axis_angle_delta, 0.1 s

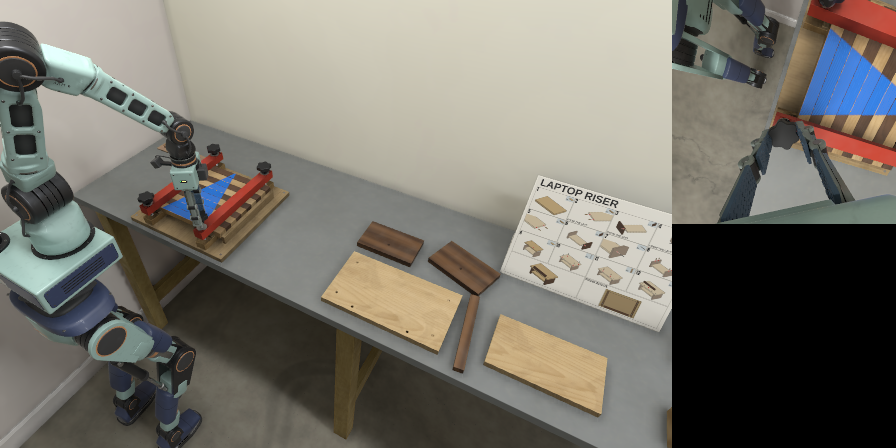R 305 -195 144, 0 0 -100, 84 55 0, 42. Base. Camera -328 -990 991, 64 35 -68, 49 -87 2

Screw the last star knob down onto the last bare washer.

position: 0.0 0.0 -0.5; gripper: 3.2
base: 0.0 0.0 0.0
